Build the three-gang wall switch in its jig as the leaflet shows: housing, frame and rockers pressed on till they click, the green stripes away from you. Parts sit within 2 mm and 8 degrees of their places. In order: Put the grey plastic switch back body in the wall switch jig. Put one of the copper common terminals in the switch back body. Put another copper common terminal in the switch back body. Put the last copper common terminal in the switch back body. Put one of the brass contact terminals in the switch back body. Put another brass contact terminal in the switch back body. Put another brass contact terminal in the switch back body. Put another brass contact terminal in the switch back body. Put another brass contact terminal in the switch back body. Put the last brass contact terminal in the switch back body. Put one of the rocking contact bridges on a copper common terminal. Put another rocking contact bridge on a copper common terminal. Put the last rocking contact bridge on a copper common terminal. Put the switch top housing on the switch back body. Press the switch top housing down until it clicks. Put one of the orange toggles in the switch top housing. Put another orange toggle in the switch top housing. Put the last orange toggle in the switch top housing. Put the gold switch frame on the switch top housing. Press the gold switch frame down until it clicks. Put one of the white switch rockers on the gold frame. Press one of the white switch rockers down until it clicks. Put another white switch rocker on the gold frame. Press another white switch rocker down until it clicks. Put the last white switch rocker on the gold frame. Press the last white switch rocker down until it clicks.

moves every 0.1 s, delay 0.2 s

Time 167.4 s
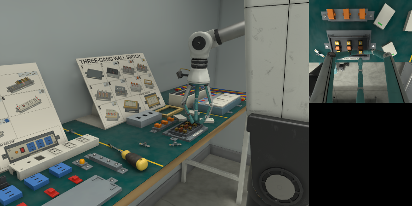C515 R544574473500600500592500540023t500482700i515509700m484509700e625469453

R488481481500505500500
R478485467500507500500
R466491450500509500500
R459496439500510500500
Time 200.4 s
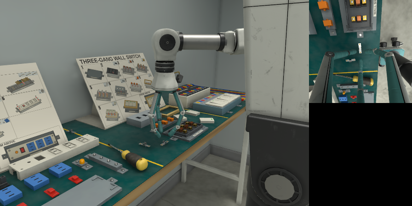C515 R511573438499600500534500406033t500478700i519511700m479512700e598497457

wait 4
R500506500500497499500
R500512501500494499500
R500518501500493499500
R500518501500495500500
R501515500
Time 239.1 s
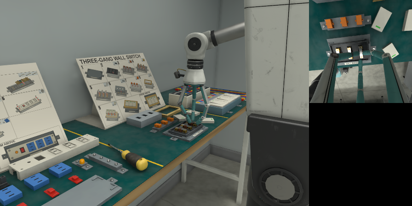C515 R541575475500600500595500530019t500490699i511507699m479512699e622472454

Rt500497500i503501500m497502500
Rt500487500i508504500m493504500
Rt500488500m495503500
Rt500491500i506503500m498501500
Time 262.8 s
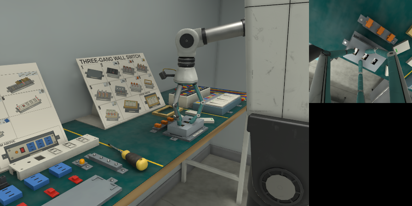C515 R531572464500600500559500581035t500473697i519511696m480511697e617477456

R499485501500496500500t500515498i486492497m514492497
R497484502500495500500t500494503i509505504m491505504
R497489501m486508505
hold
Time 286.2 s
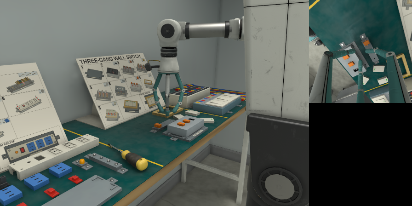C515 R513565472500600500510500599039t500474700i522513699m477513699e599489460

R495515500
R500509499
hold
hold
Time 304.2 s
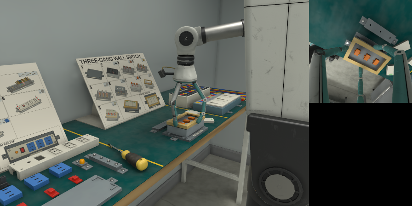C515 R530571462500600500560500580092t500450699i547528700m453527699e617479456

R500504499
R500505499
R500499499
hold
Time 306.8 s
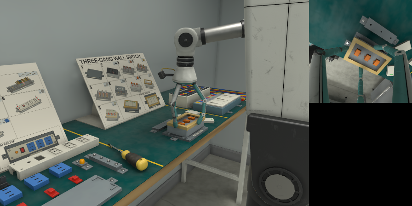C515 R530572462500600500559500581093t500451699i546529699m453528699e617480456

hold
R500498499
hold
hold
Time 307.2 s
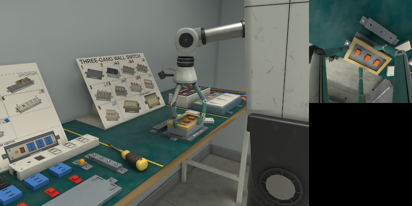C515 R530571462500600500559500581093t500451699i546529699m453529699e617480456

hold
R500497499
R500495498t500510500i475491497m526492497
R500494498
hold
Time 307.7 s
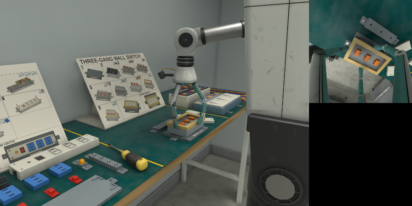C515 R530571462500600500559500581093t500451699i546529699m453529699e617480456

R500497499
hold
hold
hold
hold
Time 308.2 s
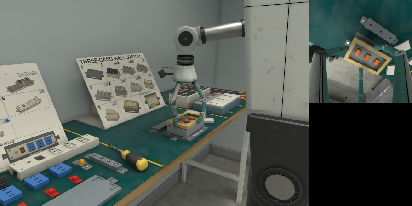C515 R530570462500600500559500581093t500452699i546529699m453529699e617479456

hold
R500500499500501500500
R500501499
R500502499t500509499i475492497
R500503499
R500503499
R500504499
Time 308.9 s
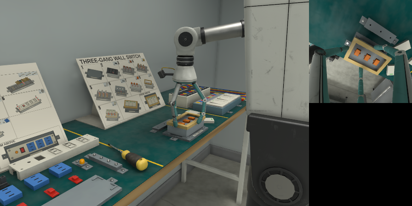C515 R530571462500600500560500580093t500452699i546529699m453529699e616480456

R500504499
R500498499
hold
hold
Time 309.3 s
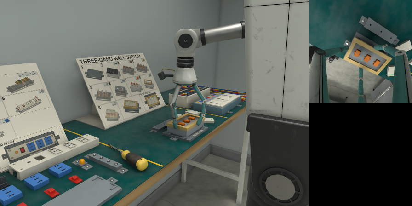C515 R530573462500600500560500580093t500452699i546529699m453529699e616480456

hold
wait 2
R500496499
R500494499
hold
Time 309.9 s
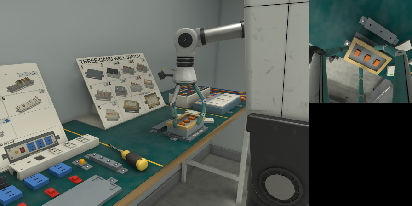C515 R530572462500600500560500580093t500452699i546529699m453529699e616480456

R500496498
hold
hold
hold
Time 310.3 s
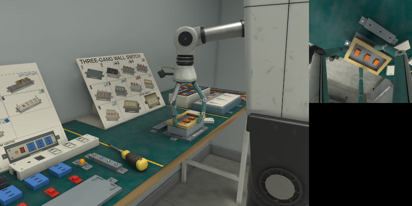C515 R530570462500600500560500580093t500452699i546529699m453529699e617479456

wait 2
R500499498
R500500497
R499501497
R499502497
R500503498
R500503499
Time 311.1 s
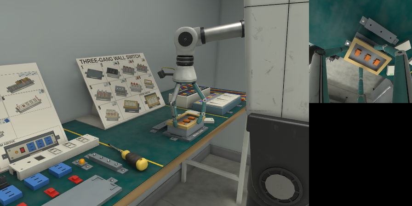C515 R530571462500600500560500580093t500452699i546529699m453529699e616480456

R500503499
R500503499
R500503498
hold
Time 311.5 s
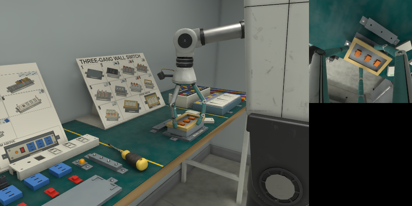C515 R530572462500600500560500580093t500452699i546529699m453529699e616481456

R500498499
hold
hold
hold
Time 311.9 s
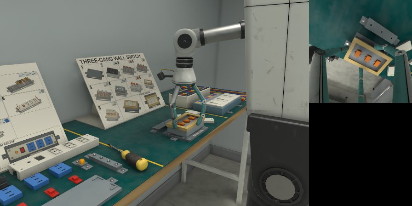C515 R530572462501600500560499580093t500452699i546529699m453529699e616481456

Rt500508500i474492498
hold
R501500498t500504500i487496500m513496500
Rt500500499i500499500m500500501
Rt500499500i501500500m499501500
Rt500499500i501501500m499501500
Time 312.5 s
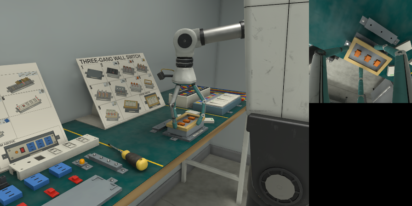C515 R530572462500600500560500580095t500451699i547530699m453530699e616480456

Rt500498500i501501500m499501500
Rt500497500i501502500m498501500
Rt500490500i506503500m494503500
Rm495501500
Ri504500500m498500500
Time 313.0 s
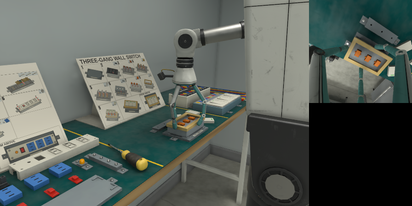C515 R530572462500600500560500580101t500447699i550531699m450531699e616480456

Ri500498500m501498500
Ri498498500
hold
R500495499
R500489499
R500486499
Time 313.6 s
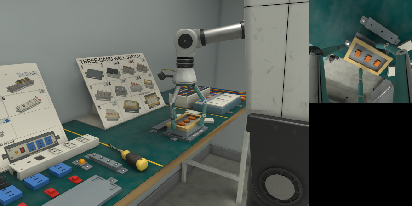C515 R530572462500600500560500580109t500440699i553531699m447531699e616480456

hold
R500495498
hold
hold
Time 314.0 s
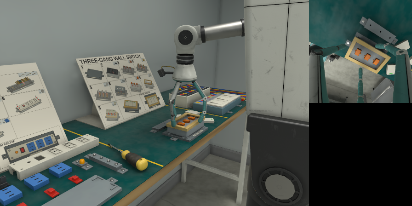C515 R530569462500600500560500580109t500440699i553531699m447531699e617479456

hold
R501503500
R502507502
R503510503
R503509503
hold
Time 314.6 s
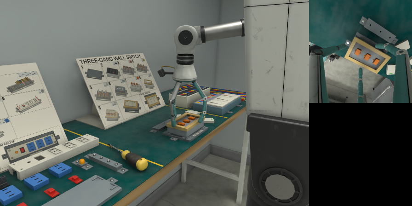C515 R530571462500600500560500580109t500440699i553531699m447531699e617479456

hold
hold
R501499499
hold
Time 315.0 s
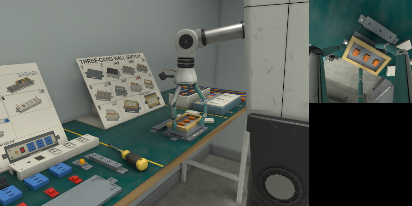C515 R531573463500600500560500580109t500440699i553531699m447531699e617480456

hold
R500499499
R501499501
R502499502
R503498503
R503498502
hold
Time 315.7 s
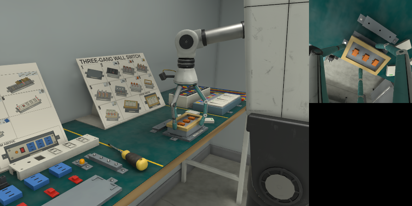C515 R531573464500600500560500580109t500439699i553531699m447531699e617479455

hold
hold
R499498498
R499497497
R499494497t500502501
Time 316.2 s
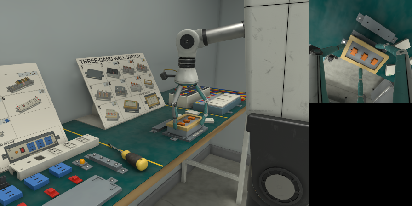C515 R532573465500600500560500580110t500438699i553531699m447531699e618479455

R499491498
R500489498
R500489498
Rt500500499
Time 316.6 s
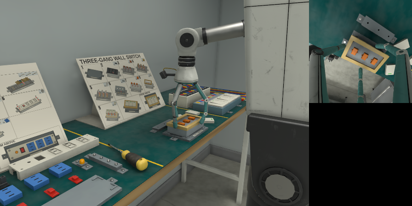C515 R531571464500600500560500580109t500439700i553531699m447531699e618478455

hold
hold
hold
hold
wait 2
